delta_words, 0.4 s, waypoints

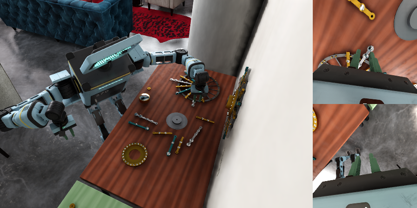R -471 922 603, 0 100 -1, -82 0 -57, 26. L 286 1040 978, 0 100 0, -100 0 4, 26. Base. Camera 1120, 0 74 67, 100 0 0

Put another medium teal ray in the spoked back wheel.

R right 0 tipaway 0 L left 78 up 1 near 131 cw 8
